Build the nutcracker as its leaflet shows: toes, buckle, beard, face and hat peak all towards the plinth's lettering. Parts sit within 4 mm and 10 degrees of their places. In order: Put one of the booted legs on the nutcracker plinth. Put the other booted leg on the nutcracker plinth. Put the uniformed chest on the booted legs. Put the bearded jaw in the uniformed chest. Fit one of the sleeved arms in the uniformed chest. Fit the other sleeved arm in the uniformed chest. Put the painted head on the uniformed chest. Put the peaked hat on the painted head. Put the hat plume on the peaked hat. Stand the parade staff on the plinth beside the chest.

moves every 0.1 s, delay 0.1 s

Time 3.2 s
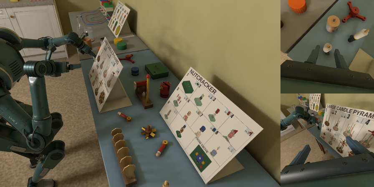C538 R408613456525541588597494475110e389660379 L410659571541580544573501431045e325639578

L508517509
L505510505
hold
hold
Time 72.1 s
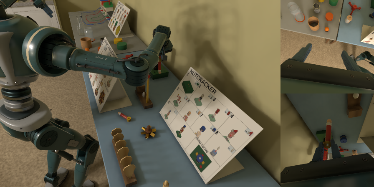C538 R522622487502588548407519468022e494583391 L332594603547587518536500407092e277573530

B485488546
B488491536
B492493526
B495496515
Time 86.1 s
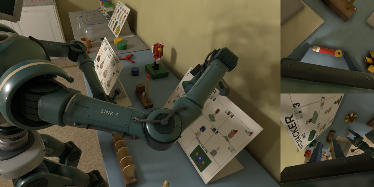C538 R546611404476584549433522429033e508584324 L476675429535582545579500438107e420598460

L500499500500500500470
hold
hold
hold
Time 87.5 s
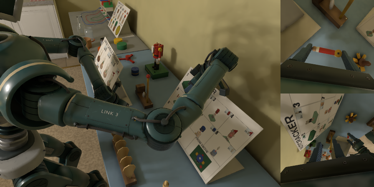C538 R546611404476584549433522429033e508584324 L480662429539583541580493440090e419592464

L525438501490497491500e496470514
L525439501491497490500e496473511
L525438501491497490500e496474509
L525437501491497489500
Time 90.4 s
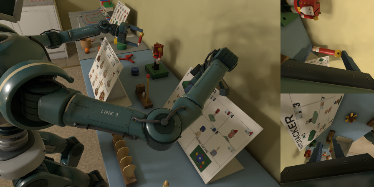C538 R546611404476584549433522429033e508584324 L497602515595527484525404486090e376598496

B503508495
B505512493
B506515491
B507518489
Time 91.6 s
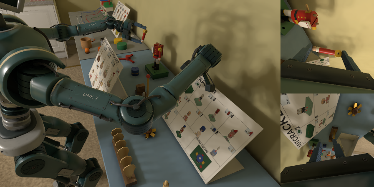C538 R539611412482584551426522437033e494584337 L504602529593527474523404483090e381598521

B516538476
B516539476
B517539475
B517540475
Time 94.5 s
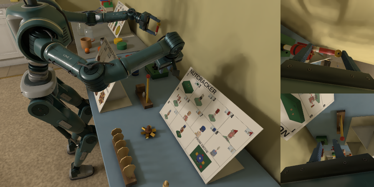C538 R526611439498584554410522463033e458584383 L528602561580527446516404477090e409598594

L497518498496500497500
L494533497493500495500
L492543496491500494500
L490550496490500493500
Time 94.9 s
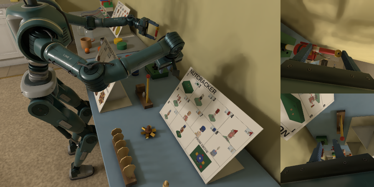C538 R526611439498584554410522463033e458584383 L526612560581519445512402484090e407605592

L491549495489500493500
L491546496490500493500
L493537497493500494500
L496522498496500496500
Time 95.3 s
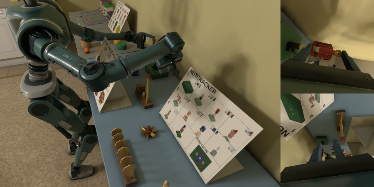C538 R526611439498584554410522463033e458584383 L522632559582502443502400498090e403623582

hold
hold
hold
hold
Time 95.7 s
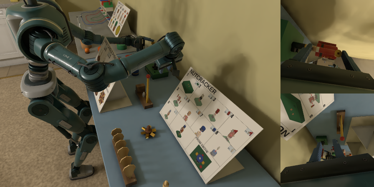C538 R526611439498584554410522463033e458584383 L521636558582499443499400500090e403626577

L503500499
L505500497499500501500
L505500496
L503501496
hold
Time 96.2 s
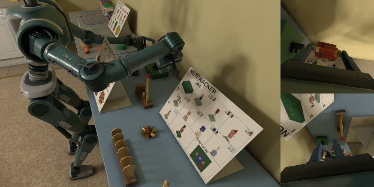C538 R526611439498584554410522463033e458584383 L523636557582499443500400501090e404626577

hold
hold
L501500499
L501499497
L501499496
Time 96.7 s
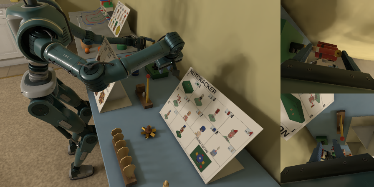C538 R526611439498584554410522463033e458584383 L523636557582499443500400501090e405626576

L501500496500500499500
L501501497
L501500497
L502500496
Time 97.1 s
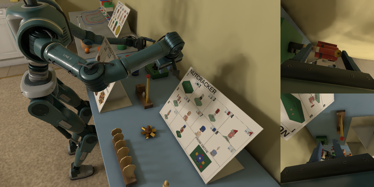C538 R526611439498584554410522463033e458584383 L524636555582499443499400501090e405626575

L502500496
L501500498
hold
hold
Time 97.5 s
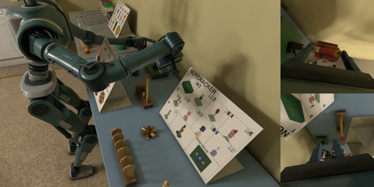C538 R526611439498584554410522463033e458584383 L524636554582499443499400501090e406626575

hold
L501500498
L502500495
L502500494
L502500495
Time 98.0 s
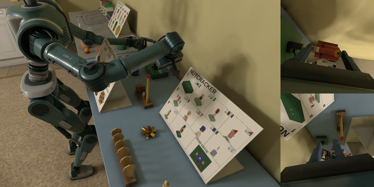C538 R526611439498584554410522463033e458584383 L525636553582499443499400501090e406626574

L501500497
hold
hold
hold
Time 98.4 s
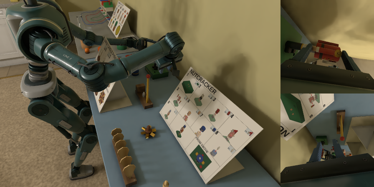C538 R526611439498584554410522463033e458584383 L525636551582499443499400501090e406626573

L500500500500500500511
hold
hold
hold
hold
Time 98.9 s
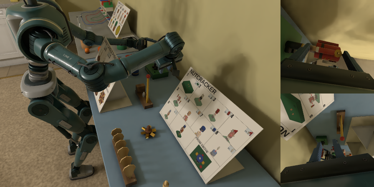C538 R526611439498584554410522463033e458584383 L525636551582499443499400501101e406626573

hold
L495500503
L490500507
L483499514501499502500
L478496519503498504500
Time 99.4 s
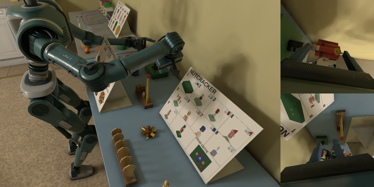C538 R526611439498584554410522463033e458584383 L522636553582499443500400501101e404627575

L475494524507497507500
L475492526510495509474
L476490527512494511500
L476489527512494512500
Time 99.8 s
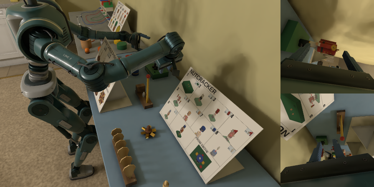C538 R526611439498584555410522463033e458584383 L512633564585515449511401490096e392623590

L475488528512493513500
L474489528512493513500e480445534
L473491528512493513500e481452524
L472494526512493514500e481461517
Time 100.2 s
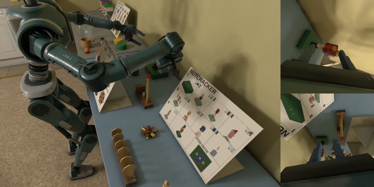C538 R526611439498584555410522463033e458584383 L501628576585538463530408474075e383601608

L469501522512492515500e481471512
L463511517514491516500
L454524511516490519500
L446533506518489521500
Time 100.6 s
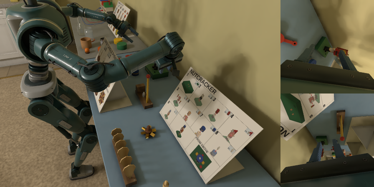C538 R526611439498584554410522463033e458584383 L487630584577562483553424463075e375588614

L442537504519487522500
L441537505519487522500
L440536505518487522500e501502499
L439536504518487523500
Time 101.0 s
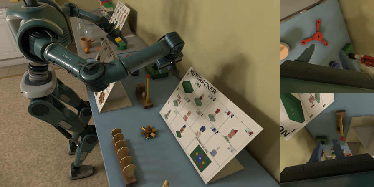C538 R526611439498584555410522463033e458584383 L462645587554583516579456458075e369588615

L444533503516488522500
L450530502514490520500
L459523501512492516500
L469517500509494512500
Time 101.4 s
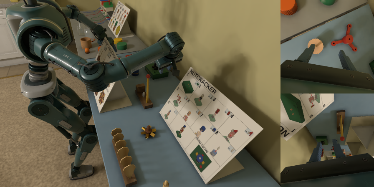C538 R526611439498584554410522463033e458584383 L440658589524588542594490466075e371591614

L484509500504497507500
L494504500501499503500
hold
hold
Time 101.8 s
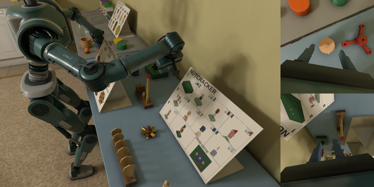C538 R526611439498584554410522463033e458584383 L434661589516586548595499470075e373594613

hold
hold
L501508503500499501500
L501517507500498501500
L502524511500498501500
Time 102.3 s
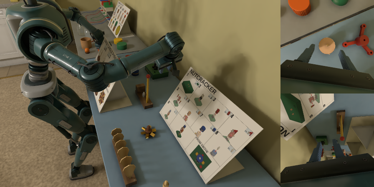C538 R525611439498584554410522463033e458584383 L434663589514587548596500471075e374594612

L503525513
L503522512e501503499
L502517508
L501508504
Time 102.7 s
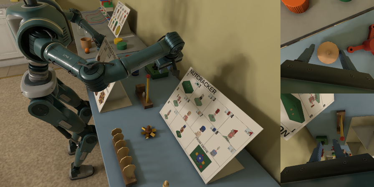C538 R526611439498584554410522463033e458584383 L435673595513587548596501472075e374597612

L500503501
hold
L500500500500500500465
hold
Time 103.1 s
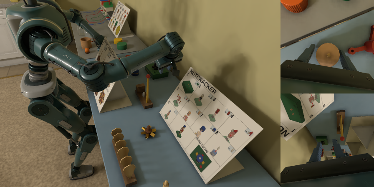C538 R526611439498584554410522463033e458584383 L435674595513587548596501472075e374597611

hold
hold
hold
hold
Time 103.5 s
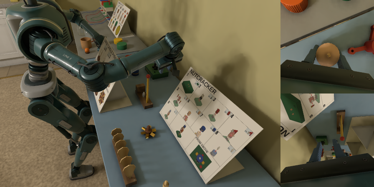C538 R526611439498584554410522463033e458584383 L435674595513587548596501472054e374597611

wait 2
L502495500
L505488499500502500500
L515479498500507500500
L525472497500512500500
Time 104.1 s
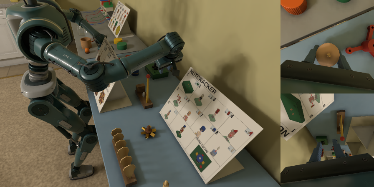C538 R526611439498584554410522463033e458584383 L436671595514587548595501470053e374596612

L538464495500517500500
L547459494500521499500
L552456493500524499500e520481499
L552457491500525500500
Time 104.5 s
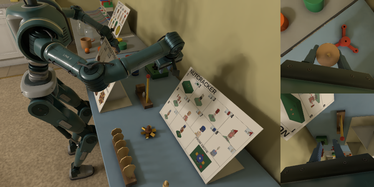C538 R526611439498584554410522463033e458584383 L453656593526587542584500446053e379592612

L552459486501525500500
L551461479500525499500
L549464470500525499500
L547467462500525500500
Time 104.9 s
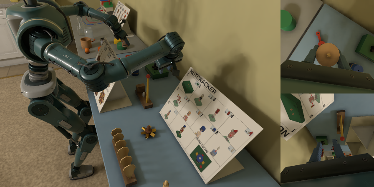C538 R526611439498584554410522463033e458584383 L475639585540587529559500419053e389585610

L545471457501525500500
L544471456500524499500
L543471456500524499500
L543471456500524500500e534487474
